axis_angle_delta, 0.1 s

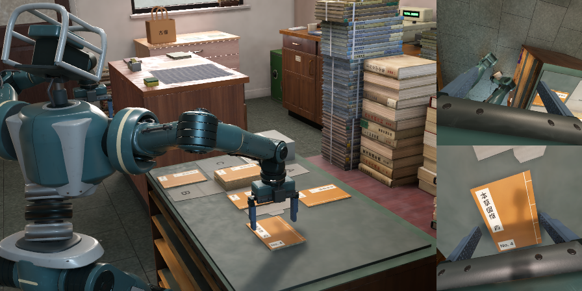R 141 -567 48, 0 1 -100, 64 -77 0, 110. L 369 154 225, 0 0 -100, 67 -74 0, 110. Base. Camera -1055 -912 726, 87 36 -34, 37 -93 -5

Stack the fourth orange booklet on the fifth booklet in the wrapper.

right position: -0.7 -0.5 -0.6; rotation: -0.08 0.17 0.98 2.6
base: 0.0 0.0 0.0
